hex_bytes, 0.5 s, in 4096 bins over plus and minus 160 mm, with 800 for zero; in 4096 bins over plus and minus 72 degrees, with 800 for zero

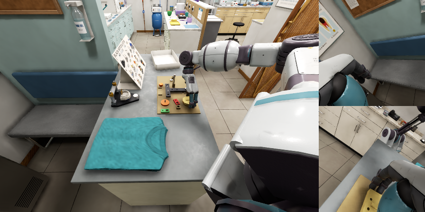R 196 533 578, 0 100 1, 6 1 -100, 84, tips 22 6 153, 34 110 155, 9 111 154. L -563 105 208, 0 100 0, 73 1 -68, 119, tips 22 14 152, 30 -130 154, 6 -130 154. Base. Head -47 45. Camera 572, 0 71 70, 100 0 0

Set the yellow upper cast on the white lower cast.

80080080080080080072480087E8008007888007FF788801800800800800800800000800800800800800800800800800800800800800800
